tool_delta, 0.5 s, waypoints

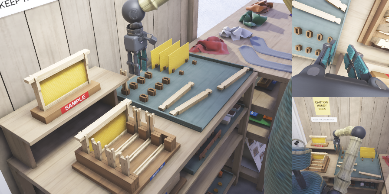R -61 545 1050, 0 100 -2, -60 -1 -80, 36. Base. Camera 1614, -3 55 84, 100 5 0

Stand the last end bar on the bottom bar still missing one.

R374448505501499500500 B500500500
